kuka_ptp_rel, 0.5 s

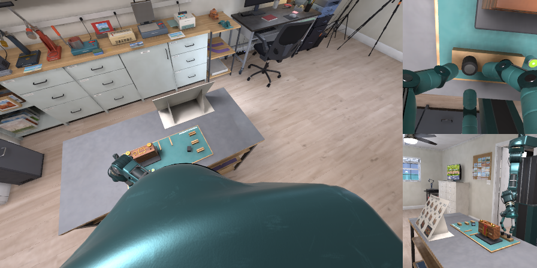R joints -38 10 94 21 -70 147, 384 285 85, 0 0 -100, -34 -94 0, 35, tips 0 -25 152, 23 13 153, -22 13 153. Torso joints 841. Base. Camera 92 -24 858, 46 -18 -87, -35 -94 0

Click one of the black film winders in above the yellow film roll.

PTP_REL {A1 0.06, A2 -0.17, A3 -4.16, A4 0.68, A5 4.01, A6 -1.77}
GRIP(35.2)
